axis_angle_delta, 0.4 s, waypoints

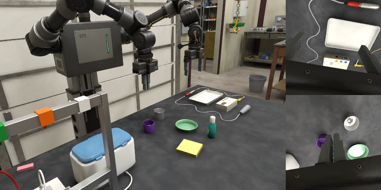R 498 42 174, -1 0 -100, 0 100 0, 4. L 504 383 180, 0 0 -100, 0 100 0, 110. Camera 1164 -521 469, -72 59 -36, 64 76 -5

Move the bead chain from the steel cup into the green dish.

right position: 2.0 5.3 -7.1; rotation: 0.50 -0.85 0.15 0.5; gripper: 0.7
left position: 0.0 0.0 0.0
